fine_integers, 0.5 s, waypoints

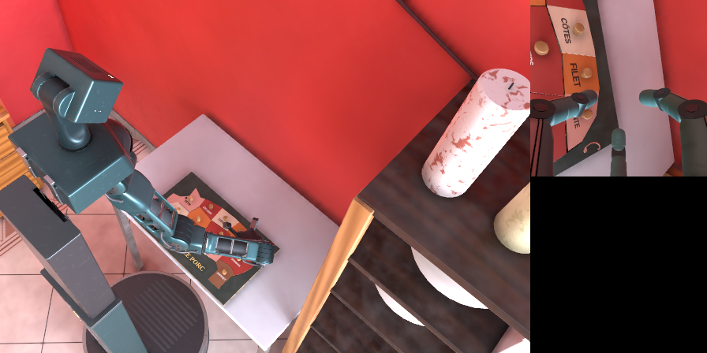R 405 -199 106, 62 32 -71, 71 -61 35, 58, tips 0 -37 152, 32 18 153, -33 19 153. Base. Camera -202 -645 1736, 42 30 -86, 68 -73 8
40481,-19893,10558,25393,13859,11832,5784,0,-3730,15235,3175,1833,15257,-3265,1885,15285,0,0,0

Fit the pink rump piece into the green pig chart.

done
